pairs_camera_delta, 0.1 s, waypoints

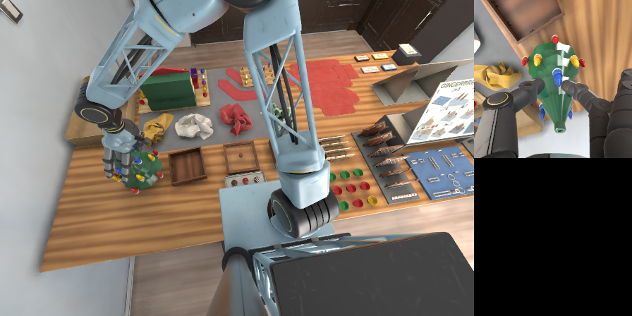R -413 -22 696, -17 44 88, -27 84 -47, 27, tips 0 -26 176, 30 114 166, 0 24 178, -30 114 165. Base. Camera 1655, 0 -43 -90

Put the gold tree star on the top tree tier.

position x=+51 y=-64 z=+13 rotation rx=-0.1 ry=-0.5 rz=-0.7 grip=+1 thumb thumb_x=+0 thumb_y=+0 thumb_z=+0 index index_x=+0 index_y=+6 index_z=-5 middle middle_x=+0 middle_y=+0 middle_z=+0 ring ring_x=+0 ring_y=+8 ring_z=-7 | base forward=+0 left=+0 turn_left=+0.0
